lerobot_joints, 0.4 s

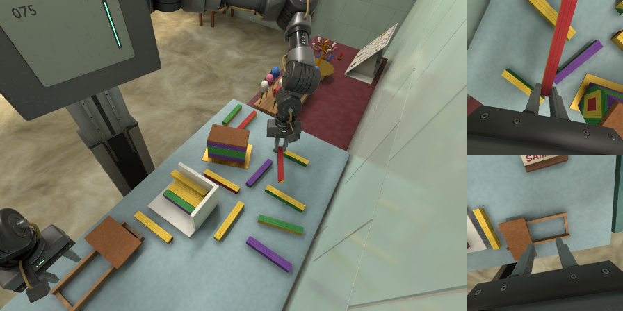R joints 95 43 -124 128 -63 -16 -22, 380 -290 156, 0 0 -100, 22 -98 0, 42. L joints 79 57 -106 104 -63 -18 -95, 466 410 110, 11 3 -99, -76 -64 -10, 18. Torso joints 917. Base. Camera 708 -108 741, -41 45 -79, 69 72 5
{"right_j1.pos": 94.5, "right_j2.pos": 42.8, "right_j3.pos": -123.8, "right_j4.pos": 128.4, "right_j5.pos": -63.0, "right_j6.pos": -15.9, "right_j7.pos": -21.8, "right_grip.pos": 38, "left_j1.pos": 79.0, "left_j2.pos": 57.0, "left_j3.pos": -106.5, "left_j4.pos": 104.2, "left_j5.pos": -63.2, "left_j6.pos": -17.5, "left_j7.pos": -95.3, "left_grip.pos": 16, "t1.pos": 917.5, "forward.pos": 0.0, "left.pos": 0.0, "turn_left.pos": 0.0}

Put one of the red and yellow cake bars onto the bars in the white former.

{"right_j1.pos": 94.7, "right_j2.pos": 42.9, "right_j3.pos": -123.7, "right_j4.pos": 128.6, "right_j5.pos": -63.1, "right_j6.pos": -15.9, "right_j7.pos": -21.7, "right_grip.pos": 38, "left_j1.pos": 82.6, "left_j2.pos": 46.5, "left_j3.pos": -109.4, "left_j4.pos": 122.7, "left_j5.pos": -71.2, "left_j6.pos": -21.4, "left_j7.pos": -47.6, "left_grip.pos": 14, "t1.pos": 916.4, "forward.pos": 0.0, "left.pos": 0.0, "turn_left.pos": 0.0}
